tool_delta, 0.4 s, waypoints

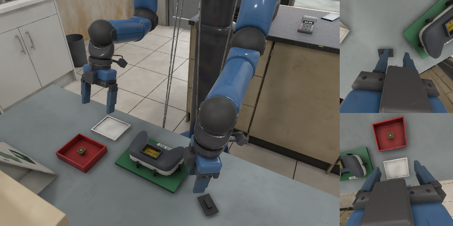R -234 486 628, -17 94 -30, -87 0 49, 94. L 67 533 372, -12 99 2, -15 -4 99, 42. Base. Camera 1472, 0 64 77, 100 0 0

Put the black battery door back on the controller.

R499501500499500500500 L470468523506488478500 B500500500
